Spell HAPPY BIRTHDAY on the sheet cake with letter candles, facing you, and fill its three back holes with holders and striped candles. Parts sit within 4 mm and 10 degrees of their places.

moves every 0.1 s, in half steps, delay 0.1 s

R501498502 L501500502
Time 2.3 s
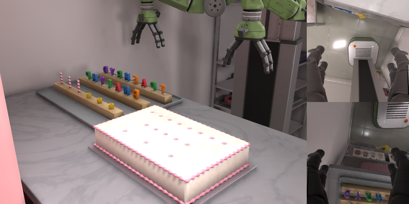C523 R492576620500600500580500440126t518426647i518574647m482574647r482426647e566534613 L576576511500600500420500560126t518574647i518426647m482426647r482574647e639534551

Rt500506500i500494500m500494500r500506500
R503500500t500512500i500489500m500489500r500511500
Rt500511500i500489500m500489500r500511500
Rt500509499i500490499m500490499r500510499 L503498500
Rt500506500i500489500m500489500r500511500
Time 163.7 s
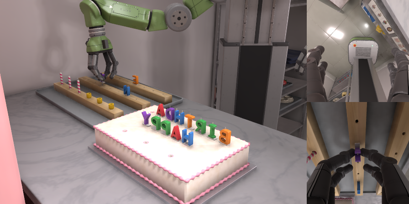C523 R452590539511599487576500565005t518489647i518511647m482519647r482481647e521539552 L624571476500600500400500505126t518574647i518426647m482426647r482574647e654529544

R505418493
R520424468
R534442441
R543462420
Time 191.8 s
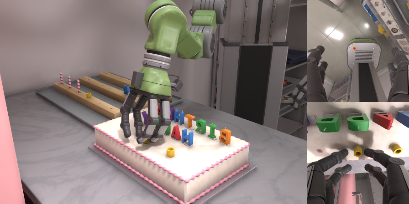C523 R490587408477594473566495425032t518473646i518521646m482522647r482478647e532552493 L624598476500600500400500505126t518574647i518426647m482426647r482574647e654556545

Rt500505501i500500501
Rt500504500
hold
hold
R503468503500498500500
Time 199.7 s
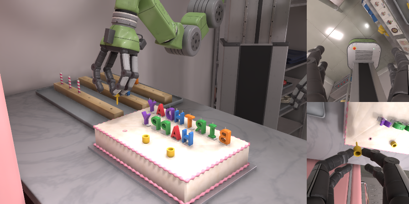C523 R474569429478594475577501436012t518486646i518514647m482522647r482478647e523551500 L624598476500600500400500505126t518574647i518426647m482426647r482574647e654556545

R520534458498530501500
R510540481497520500500
R503528497497510500500
hold
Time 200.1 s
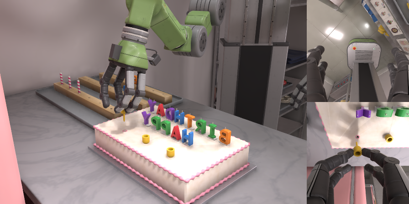C523 R477577423474594478566500424012t518486646i518514647m482522647r482478647e526552497 L624598476500600500400500505126t518574647i518426647m482426647r482574647e654556545

hold
R503498503
hold
R503502503495500497500
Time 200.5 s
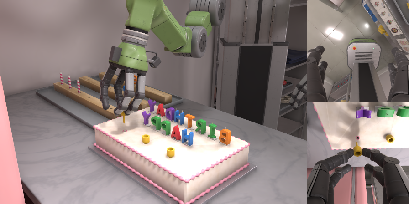C523 R477577423474594477566500424012t518486646i518514647m482522647r482478647e526552498 L624598476500600500400500505126t518574647i518426647m482426647r482574647e654556545

R501508504492500494500
R499510506489500493500
R501508504
R503508503
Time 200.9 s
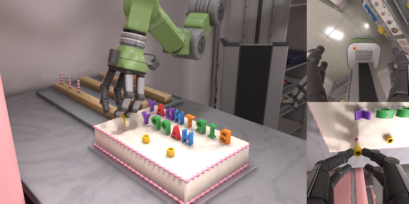C523 R476579423478593472565493425012t518486646i518514647m482522647r482478647e525555500 L624598476500600500400500505126t518574647i518426647m482426647r482574647e654556545

R503510503
R504510502
R501510502
R501508502
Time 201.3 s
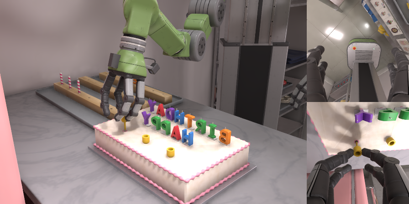C523 R477581423478593472565493425012t518486646i518514647m482522647r482478647e526556501 L624598476500600500400500505126t518574647i518426647m482426647r482574647e654556545

R503510503
R503510503
R501508502
R501508502
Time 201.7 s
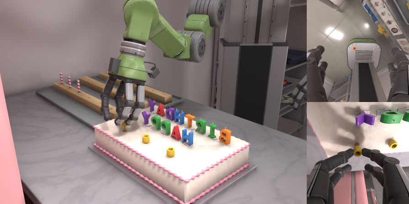C523 R477584423478593472565493425012t518486646i518514647m482522647r482478647e526557502 L624598476500600500400500505126t518574647i518426647m482426647r482574647e654556545

R501508502
R503508503
R503508503
R501508502
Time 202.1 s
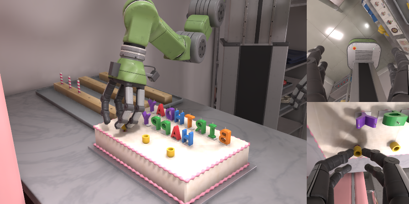C523 R477586423478593472565493425012t518486646i518514647m482522647r482478647e526558502 L624598476500600500400500505126t518574647i518426647m482426647r482574647e654556545

R501506502
hold
hold
Rt500493500i500507500
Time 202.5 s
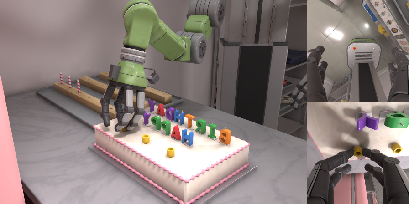C523 R476587423478593472565493425012t518486646i518514647m482522647r482478647e526558502 L624598476500600500400500505126t518574647i518426647m482426647r482574647e654556545

Rt500487499i500507499
Rt500487499i500507499
Rt500494500i500506500
Rt500502501i500502500
